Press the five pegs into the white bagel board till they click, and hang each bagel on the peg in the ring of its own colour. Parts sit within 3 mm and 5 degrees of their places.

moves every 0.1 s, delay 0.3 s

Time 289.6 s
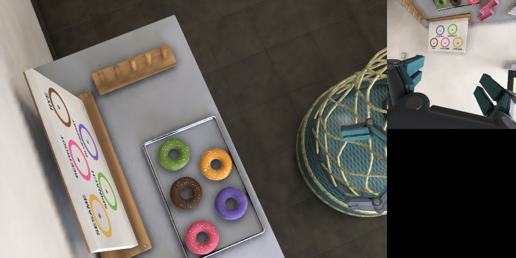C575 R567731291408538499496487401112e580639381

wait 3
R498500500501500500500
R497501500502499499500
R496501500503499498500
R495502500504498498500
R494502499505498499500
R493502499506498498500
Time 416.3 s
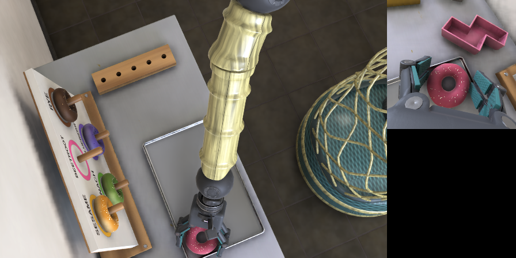C575 R506852266486581443403500524092e532711370

hold
hold
R501498499
R501491499
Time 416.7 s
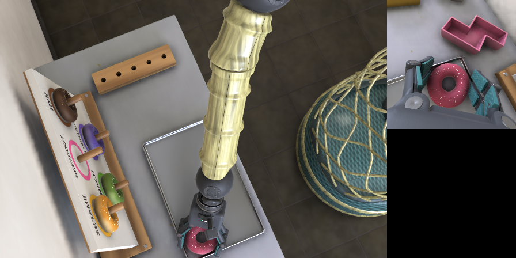C575 R506852266486581443403500524083e532711371

R500482500
R500474502501497504500
R500469503502494507500
R500471505503493509500
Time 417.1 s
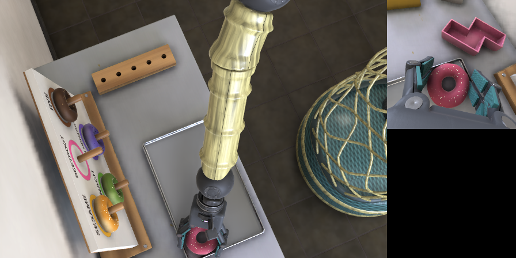C575 R506850265486581443403500524083e533710370

R499475506503493509500
R500483505503494507500
R499488504502496505500
R500494502501498503500
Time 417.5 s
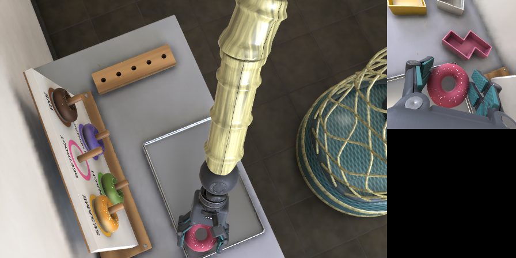C575 R506839267483581444402491517083e537698370

hold
hold
hold
R500494502501498502500
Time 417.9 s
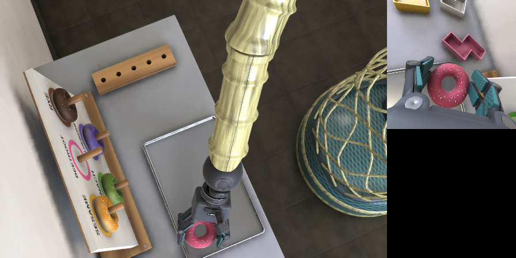C575 R506833269480581445402482510083e540691370

R500487505502495506500e504488505
R499480510503493509500
R499476515504491511500
R497473518504489513500
R497472520504489514500
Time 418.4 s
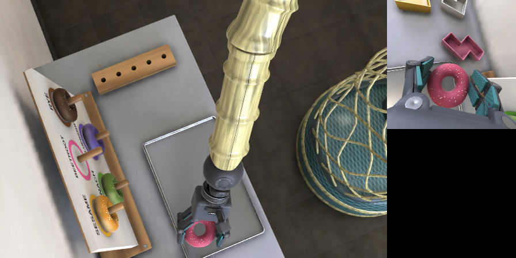C575 R506832269479581446402480508083e541689371

R497473523505489514500
R496475525505489514500
R495477526505489514500
R494479527505488514500
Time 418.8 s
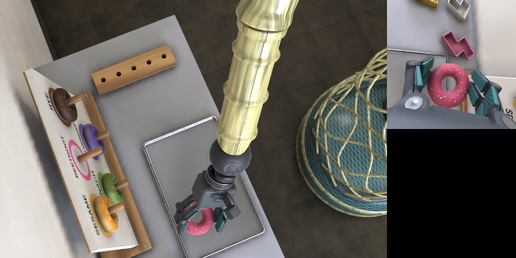C575 R505820277471579447409460490083e545678376

R492481528505488514500
R491482528504489514500e502487527
R490483528504489514500e501488529
R489484529505489514500e501490528
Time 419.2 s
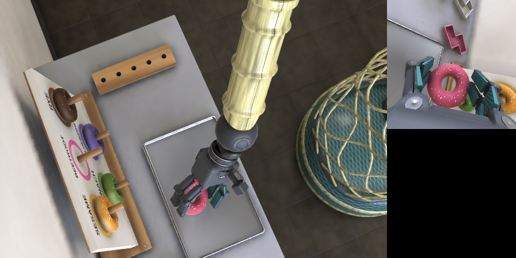C575 R503809288463576447423443472083e548668384

R487485529505489514500e500491528
R485487529505489515500e499494528
R482490528504489514500e497498528
R479491526504489514500e496501529
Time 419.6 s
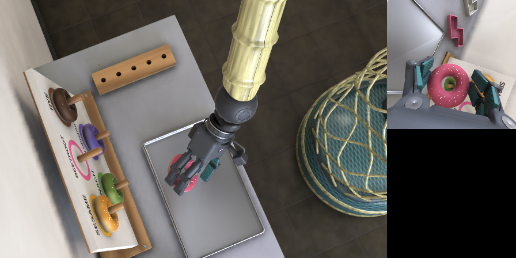C575 R499803299458572445439432458083e549663396

R476493523505488514500
R473495520505489514500
R470497515504489515500
R468499509504489515500
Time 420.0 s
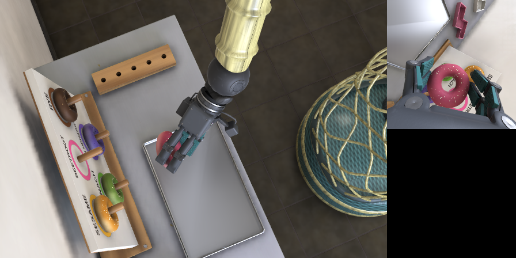C575 R491797313452566442467425443083e548661409

R467501503504489514500
R469502499504490512500e485521512
R474502496503492510500
R478502495502494508500
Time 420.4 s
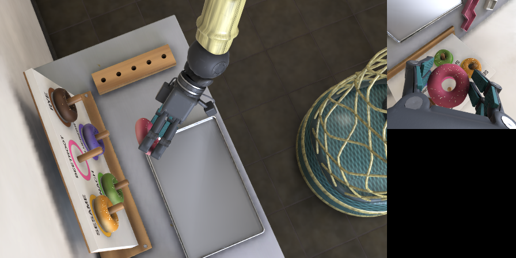C575 R478796320448559438494425434083e544666418

R483502494501496505500
R486502494
R488501495500500501500
R490501496
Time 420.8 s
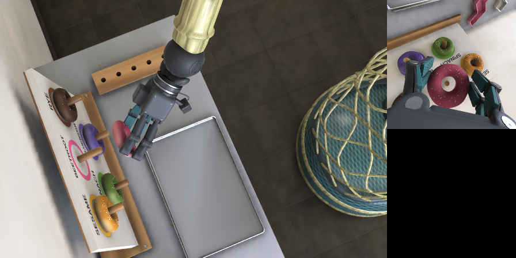C575 R466797319448554434514429431083e539674422

R495500497
hold
hold
hold
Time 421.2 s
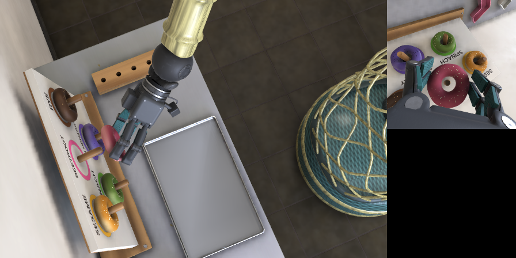C575 R461798316448553434516430431083e537678421

hold
R500500499
hold
hold
hold
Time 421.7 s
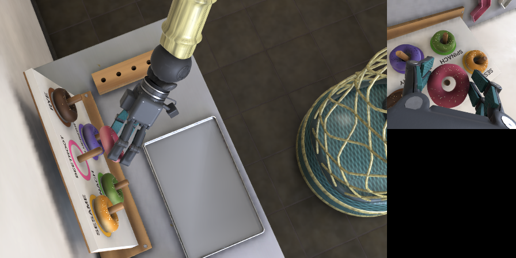C575 R460798316448553434516430431083e536678421

R491502496
R481504491
R473507487
R470507486e487526499
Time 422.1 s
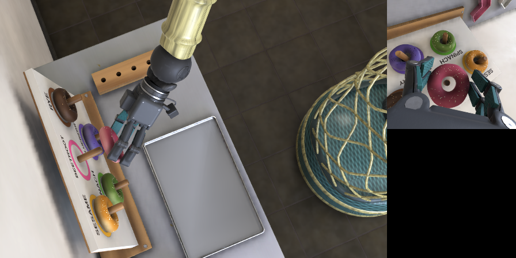C575 R460798316448553434516430431083e536678420

R475506489e488525501
R481505493e491520499
R489503496e495511498
R496502498500500500514e498505499
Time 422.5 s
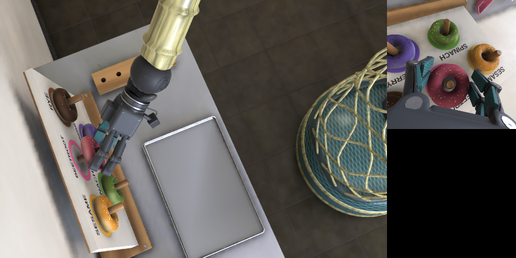C575 R448801310448554434516430431083e532686419

Re499502500
R499500499
hold
hold
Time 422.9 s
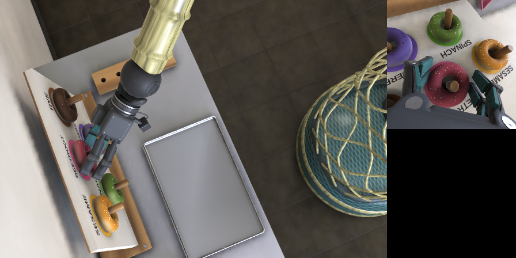C575 R444802309448554434516430431094e530692419

hold
R509498503
R518497507
R527493512
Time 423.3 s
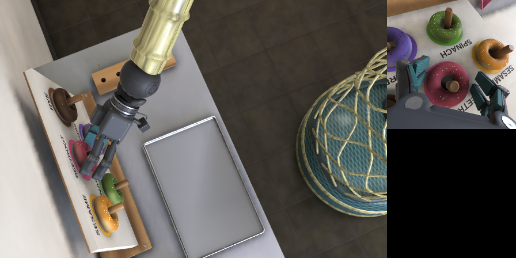C575 R444802309448554434516430431098e529692419

R534490514
R537484515
R538479515e520465510
R535476514
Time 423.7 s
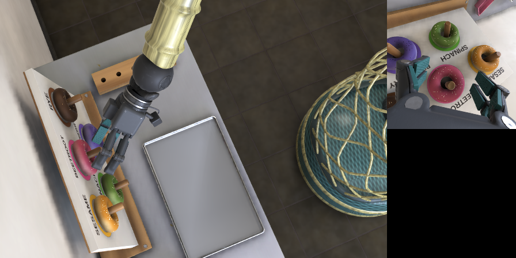C575 R453800313448553434516430431098e532686419

R531477513
R523481509
R515488505
R507494502
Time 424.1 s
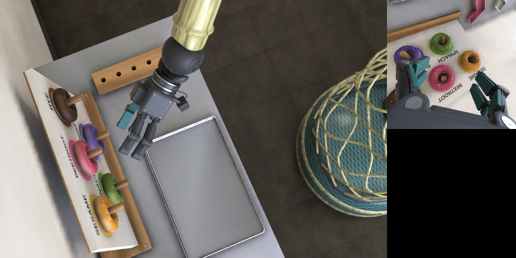C575 R468791319448553433516430431097e540672423

hold
hold
hold
R501500499
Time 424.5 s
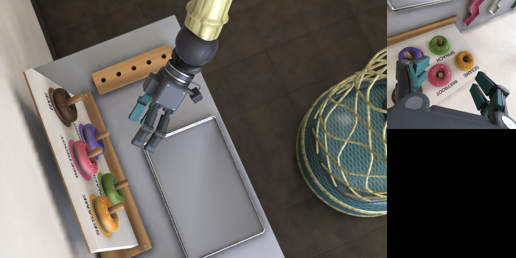C575 R474787322448553434516430431097e546664424

hold
hold
hold
hold
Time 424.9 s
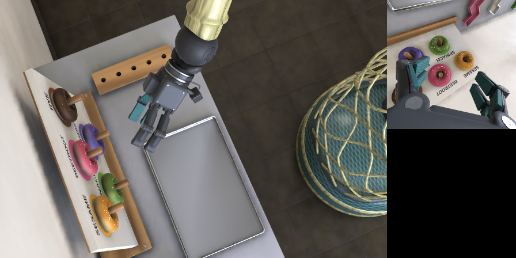C575 R474787321448553434516430431097e546664425

hold
hold
hold
hold
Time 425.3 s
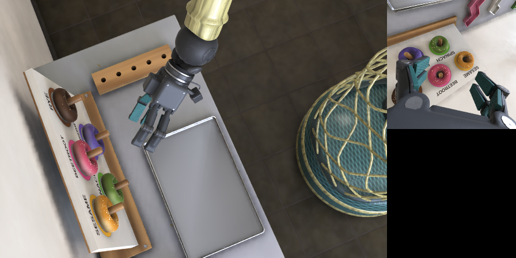C575 R474787321448553434516430431097e546664425

hold
hold
hold
hold
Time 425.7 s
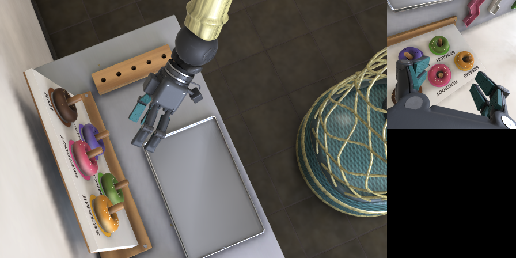C575 R474787321448553434516430431097e546664425

done
